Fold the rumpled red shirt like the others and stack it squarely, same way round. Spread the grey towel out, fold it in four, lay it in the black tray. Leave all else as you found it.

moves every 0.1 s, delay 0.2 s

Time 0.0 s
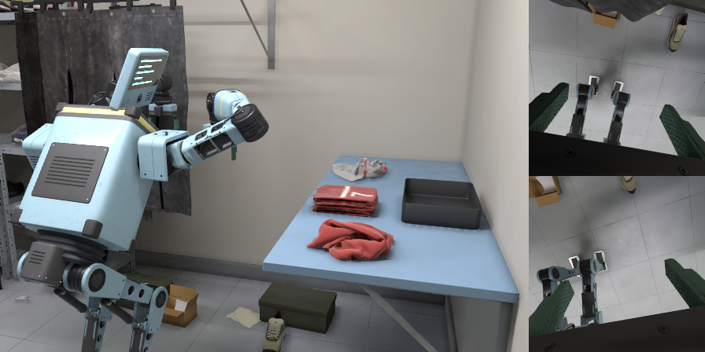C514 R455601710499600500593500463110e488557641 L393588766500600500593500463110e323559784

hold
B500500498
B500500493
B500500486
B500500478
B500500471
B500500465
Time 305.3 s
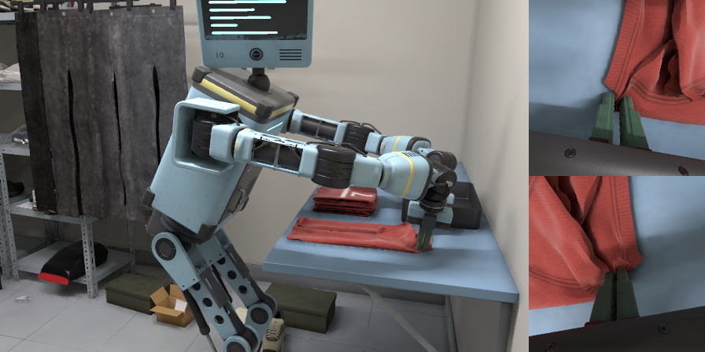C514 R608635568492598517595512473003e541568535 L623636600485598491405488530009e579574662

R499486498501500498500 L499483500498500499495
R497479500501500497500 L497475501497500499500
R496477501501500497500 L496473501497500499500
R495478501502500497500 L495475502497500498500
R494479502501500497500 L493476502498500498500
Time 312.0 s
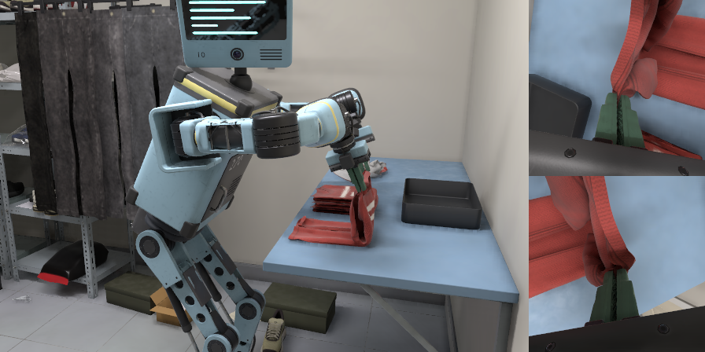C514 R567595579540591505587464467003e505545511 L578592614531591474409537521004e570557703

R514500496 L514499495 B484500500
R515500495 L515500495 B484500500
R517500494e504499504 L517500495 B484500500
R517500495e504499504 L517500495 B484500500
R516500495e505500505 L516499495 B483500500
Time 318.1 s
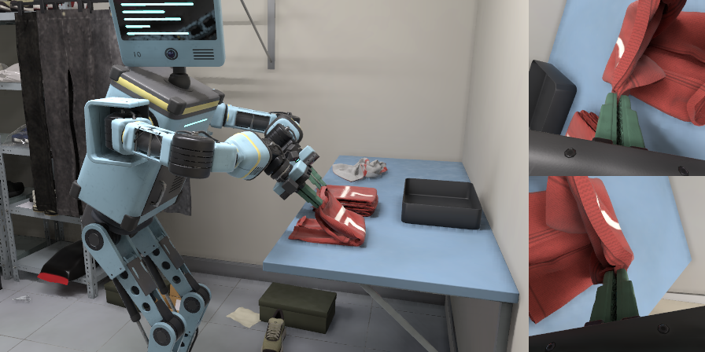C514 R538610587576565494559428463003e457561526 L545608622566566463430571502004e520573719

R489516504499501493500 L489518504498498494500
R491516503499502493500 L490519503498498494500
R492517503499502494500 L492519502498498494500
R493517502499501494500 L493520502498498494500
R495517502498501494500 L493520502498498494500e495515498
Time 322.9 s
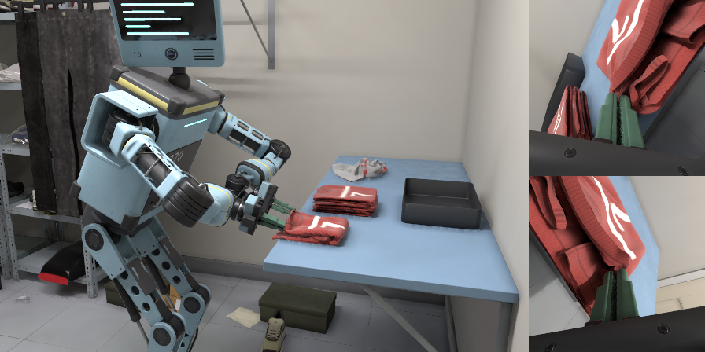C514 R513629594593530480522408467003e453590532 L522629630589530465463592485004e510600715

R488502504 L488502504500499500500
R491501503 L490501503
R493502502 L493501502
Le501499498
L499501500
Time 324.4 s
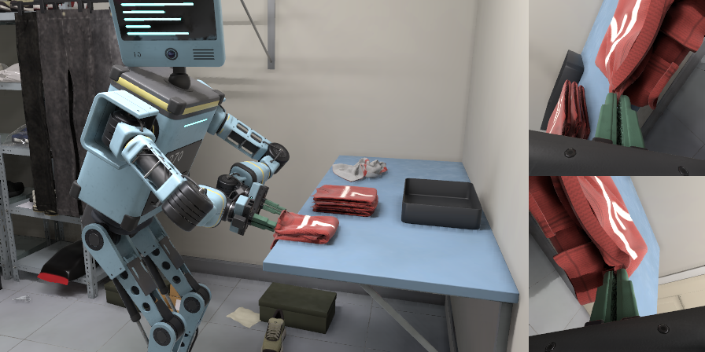C514 R508630596593530480522408467003e453592533 L516630631589530466464592485004e509602714

hold
hold
hold
R500499499499500500515
R500498499499500500509
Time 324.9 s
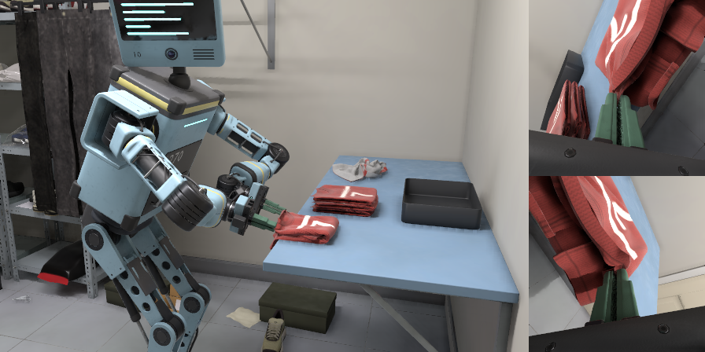C514 R508630596593530480522408467003e453592533 L516630631589530466464592485004e509602714

R500497499
R501497499500500500506
R501497499
R501497499
hold
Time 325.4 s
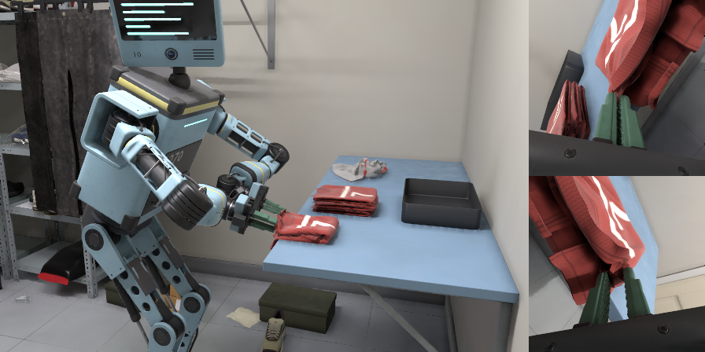C514 R508628596593530480523408468018e453591533 L516630631589530466464592485004e509602714

hold
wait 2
R496498501497496499504
R492496502494492498512
R489495503490489498500
R488494504488488497520
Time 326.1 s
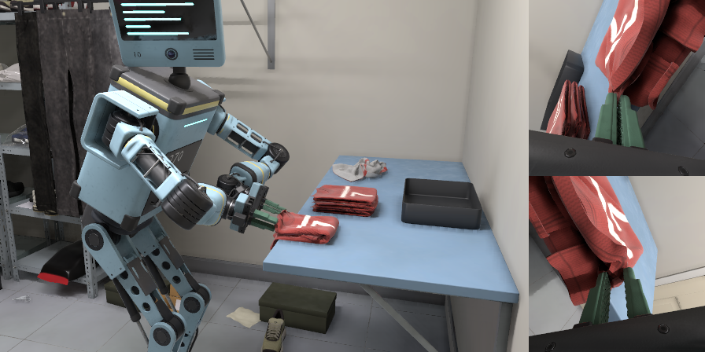C514 R507627596594528483523407472018e452590531 L516630631589530466463592485004e509602714

R488495503489488497500e492493489
R489497503491489498528e488497488
R491498502492491498500e487500490
R493499502494493498519e489501493
R496502502497496499500e494501497
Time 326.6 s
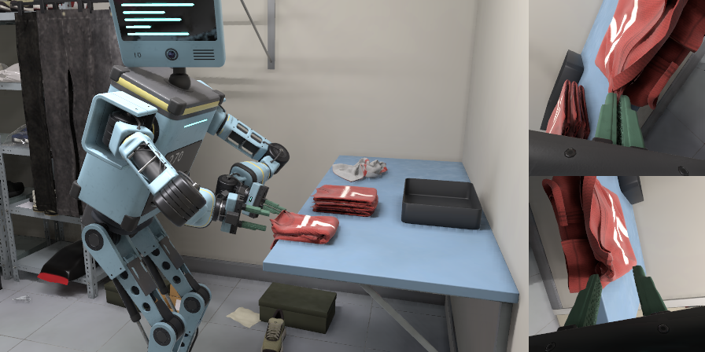C514 R501625597597522499522403495046e447587525 L516630631589530466463592485004e509602714

R498506501499499500535
R498514500
R499521500500500500527
R504521500
R509518500500500500505
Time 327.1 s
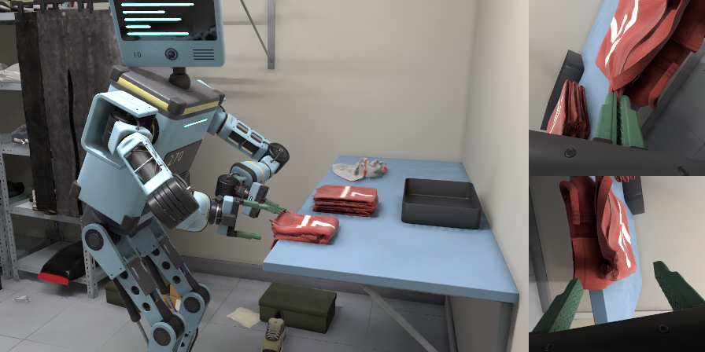C514 R499629598598521502521402500100e445590525 L516630631589530466464592485004e509602714

R514513500e507500505
R518508500
R520504499
R520501498
R516500498
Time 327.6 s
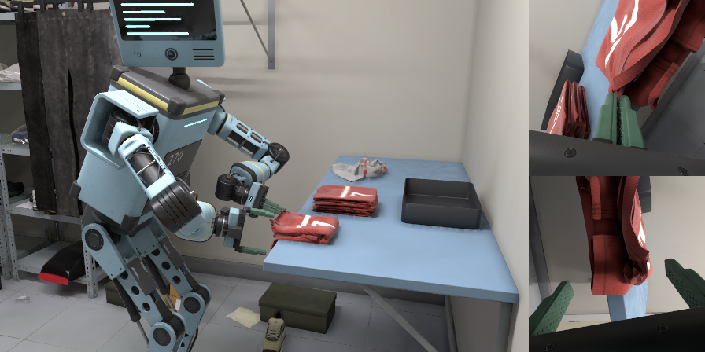C514 R506636598598521502521402500110e447591528 L516630631589530466464592485004e509602714

R512500499
R506500499
hold
R500500500
hold
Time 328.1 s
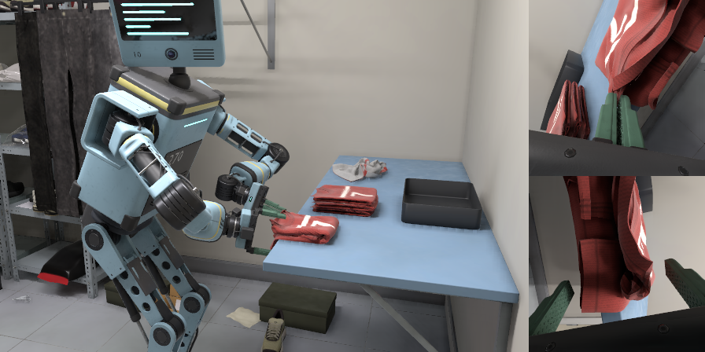C514 R513636597598521502521402500110e449590528 L516630631589530466463592485004e509602714

hold
R500497500499499500495
R500495500499499500486
R499493500500500500500e503494499
R498492501500500500491
R496492501
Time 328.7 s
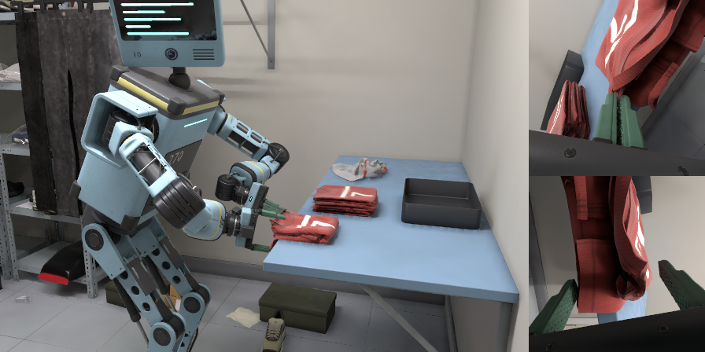C514 R513635597598521503521402501096e449589528 L516630631589530466464592485004e509602714

R493492501500500500486
R491492501
R492492501500500500484
R495492500
R497491500500500499491
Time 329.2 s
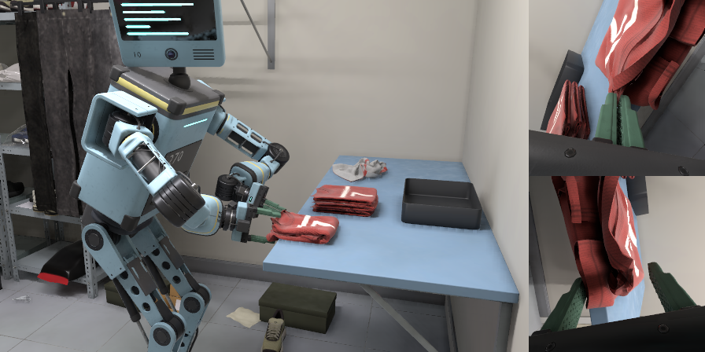C514 R509631598598521503521402501067e449587527 L516630631589530466464592485004e509602714

R499493499
R501494499
hold
hold
hold
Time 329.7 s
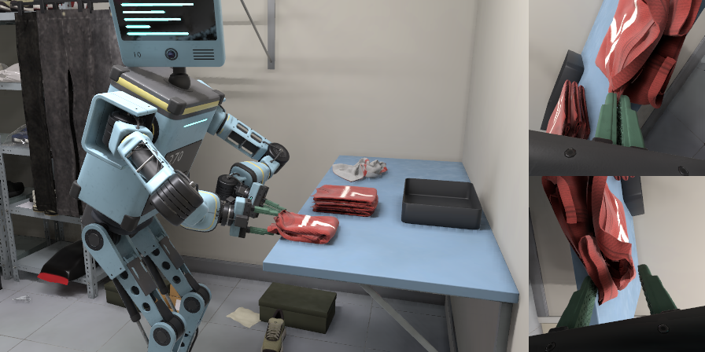C514 R508627597598520503520402501050e448586525 L516630631589530466464592485004e509602714

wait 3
R500500500500501500505
R502499500
R504497500501500501511
R505496499
R505497499
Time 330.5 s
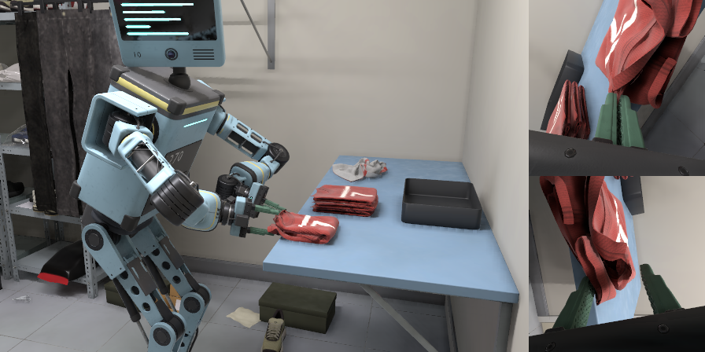C514 R509626597598521502521402501062e448586526 L516630631589530466464592485004e509602714

R505498499500501500500e505496502
R505497500
R505498500
R505499499
R505499499
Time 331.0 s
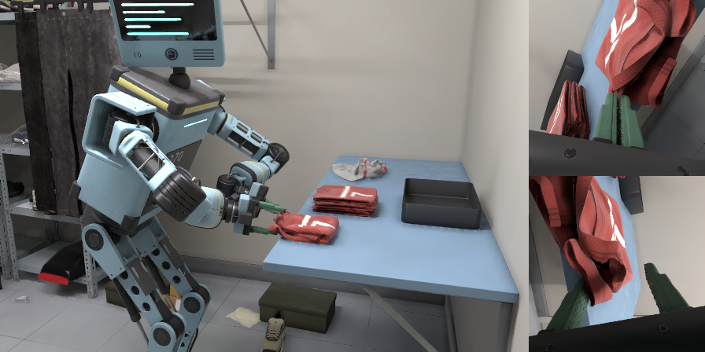C514 R512625597598521502521402500065e450584526 L516630631589530466464592485004e509602714

R506499499
R506499500
R506500500
R506500499
R506499499
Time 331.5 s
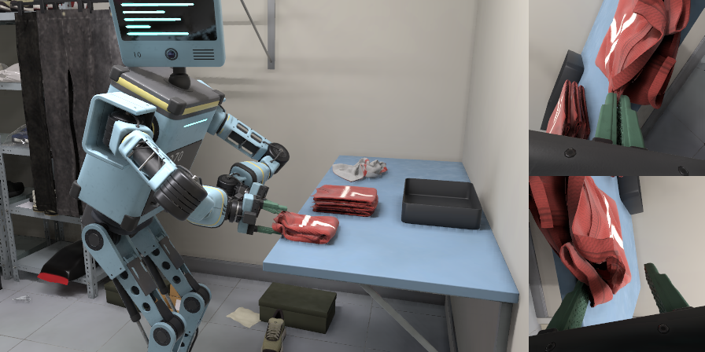C514 R515624597598521502521402500065e450583526 L516630631589530466464592485004e509602714

R505499499
R503500500
hold
hold
R500501500500500502500
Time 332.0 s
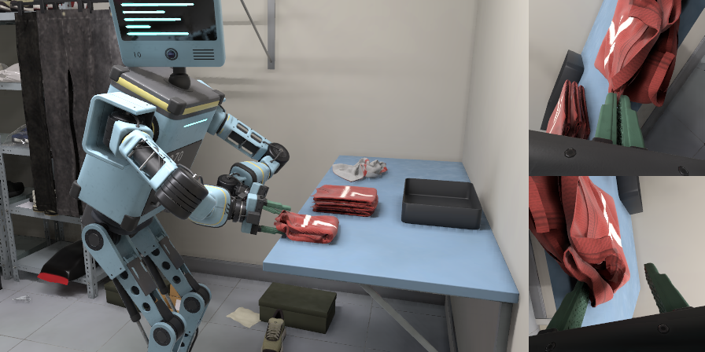C514 R517624596598521502521402500065e451582526 L516630631589530466464592485004e509602714

R500501500500500504497
R500501500500500506500
R499501500499500508500
R499500499499500509500e504487498
R499501499500500509495
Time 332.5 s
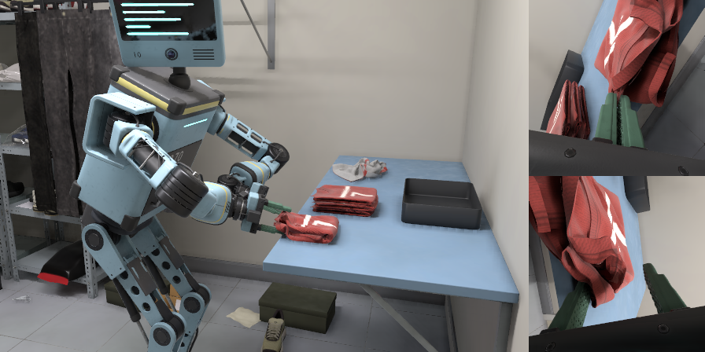C514 R517625597595530502530405501062e451580525 L516630631589530466464592485004e509602714

R499501500500500509500
R499501501499500509500
R499501500499500507500
R499501500500500505500
hold
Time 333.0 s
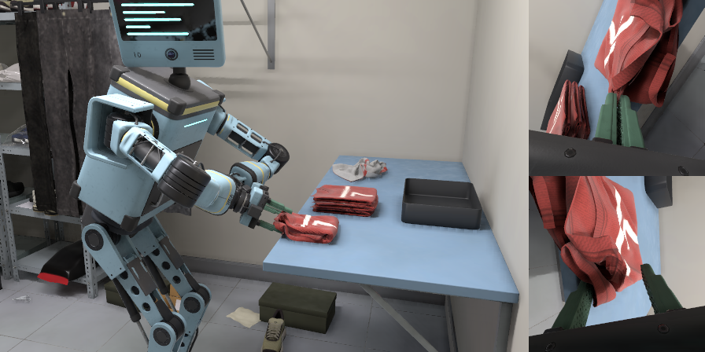C514 R516625597589545502545411501057e453574525 L516630631589530466464592485004e509602714

R500499500500500501500
hold
hold
hold
hold
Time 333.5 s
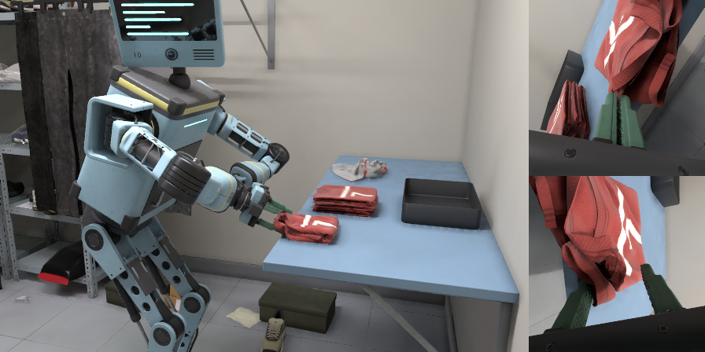C514 R516625597588547502547412501057e453574525 L516630631589530466464592485004e509602714

hold
R499501500500500499497
R497501500
R495501501500500498500
R494500501501500496500
R493501501501500496500
R493502500500500496500
R493501500500499496497
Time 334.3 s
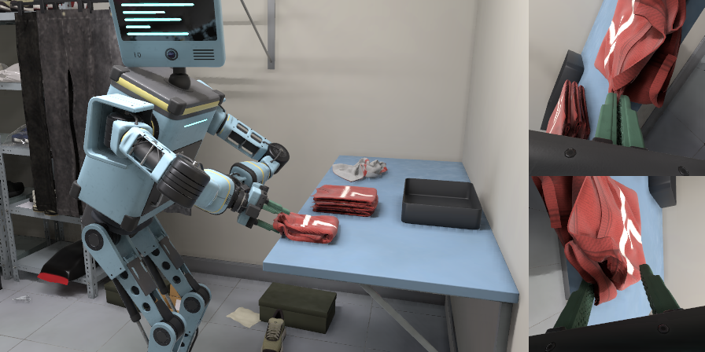C514 R514625597590543502543410500054e451577524 L516630631589530466463592485004e509602714

R493501500500499496500
R493501501500500496500e499504501
R494501501500500497500
R495501501500500498500
R496502500500500498500
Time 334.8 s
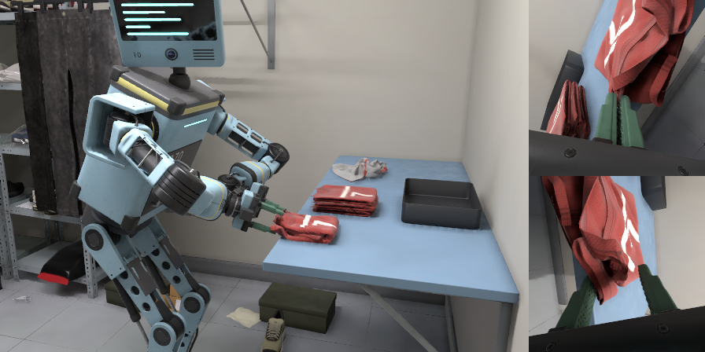C514 R510626597593536503536407501051e450579524 L516630631589530466464592485004e509602714

hold
hold
hold
hold
hold
hold
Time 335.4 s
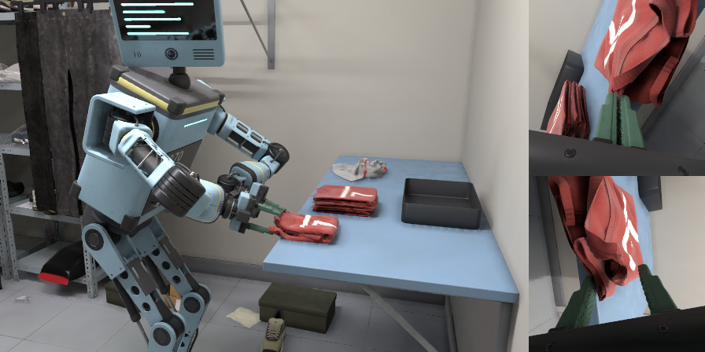C514 R509627597594534503534406501051e449580524 L516630631589530466464592485004e509602714

hold
R500501500500500500494
R500502500500500500485
R499503500
R499504500500501500490
R499505500
R499505500500500500490
R498505500
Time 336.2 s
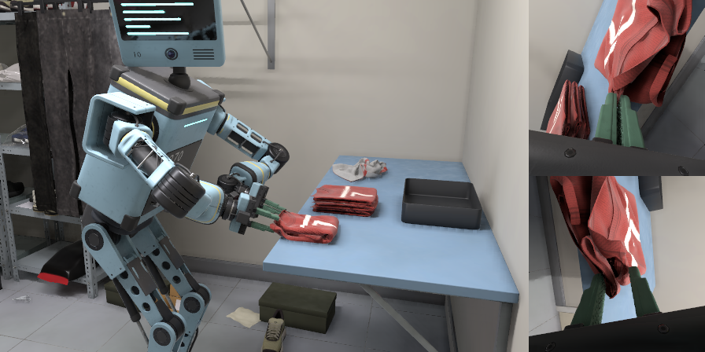C514 R509628597594534502534406501026e449582525 L516630631589530466464592485004e509602714

R498505499500500500492
R499504500
R499504500
R499504500
R499503500
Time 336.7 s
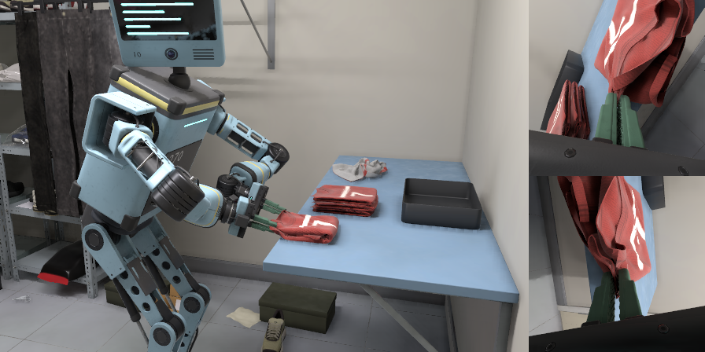C514 R508631597594534502534406501007e449583525 L516630631589530466464592485004e509602714

R499501500
hold
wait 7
R498500501 L498500501
R495500502 L496501501
R491500503 L494501502
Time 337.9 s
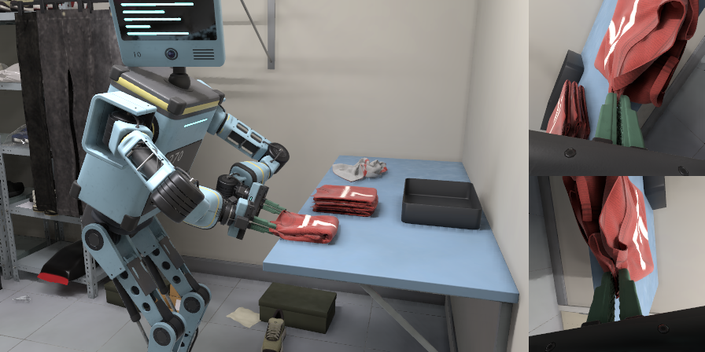C514 R507632597594534502534406501007e448584525 L516630631589530466464592485004e509602714

R489499503e500502501 L492501502
R488499502e500502501 L492501502
R489499503e499504501 L492501502500501500500
R491500503e499504501 L493501502
R494500502e499503501 L496501502e495506503
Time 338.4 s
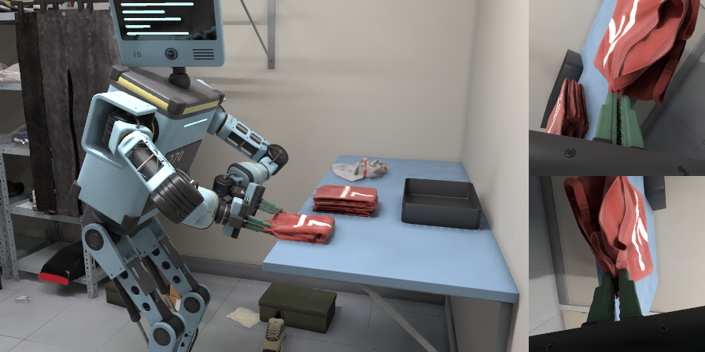C514 R502631598594534502534406501007e448586525 L512631632589530465463592485004e507604714

R497500501e500502500 L498501501
Re500501500
hold
R500500500
hold
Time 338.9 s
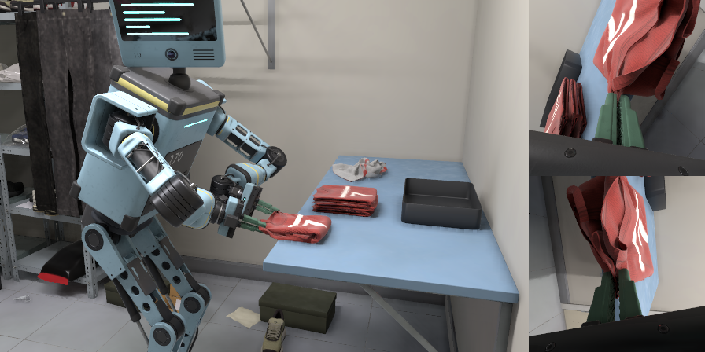C514 R500631599594534502534406501007e448587526 L510631633589530465463592486004e506606715

hold
hold
hold
hold
hold
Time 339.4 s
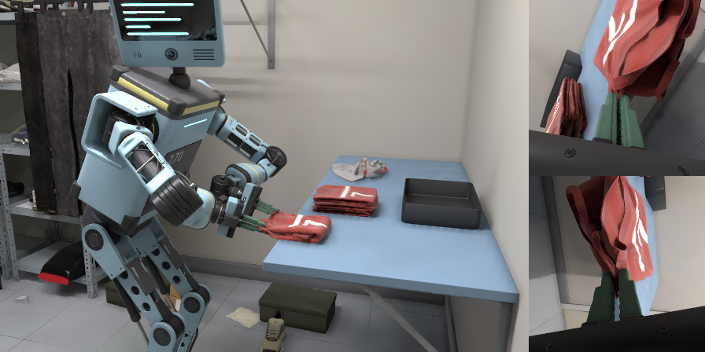C514 R500631599594534502534406501007e448587526 L510631633589530465463592486004e506606715

L501498500500500500514e498502502
L502497500e497504504
L502496501
L501496501
L501497501499499500500
hold
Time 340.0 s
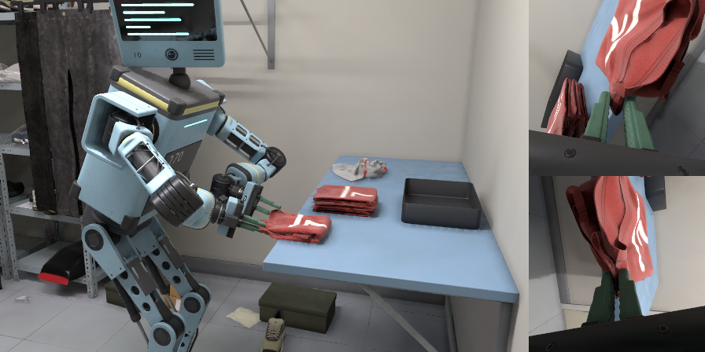C514 R500631599594534502534406501007e448587526 L511630633589530465463592486018e506606716

L500500500500500500500
hold
L499500500501501500504
L496498502502503498500e497503506
L491496503504506495509e494505511
L486495505507510493500e497500512
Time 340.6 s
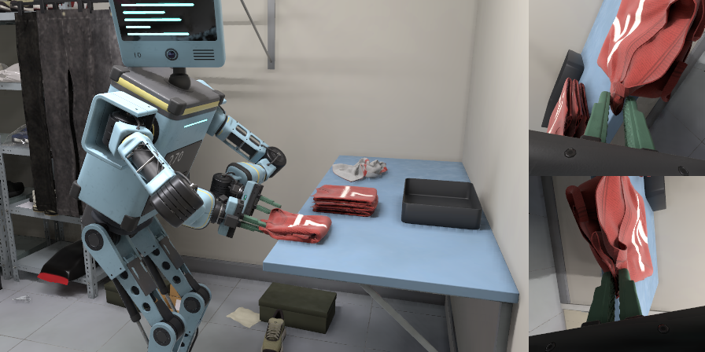C514 R500631599594534502534406501007e448587526 L511629633589530464463592486022e505607717

L484494506508512491507e500497514
L485496506508512491500e501496514
L486497504507511493508
L488497503505509494500
L491499503504507495511e498499509
